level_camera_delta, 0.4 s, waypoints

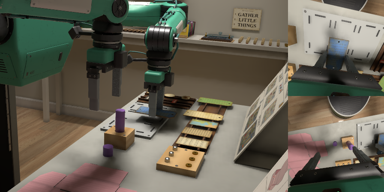R -77 255 819, 0 100 0, 33 0 94, 110. L 52 350 1032, 0 100 0, 34 0 94, 59. Base. Camera 393, 1 29 96, 100 -5 0

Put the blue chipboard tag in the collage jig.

R500500500500500500500 L437509456500500500490 B500500500
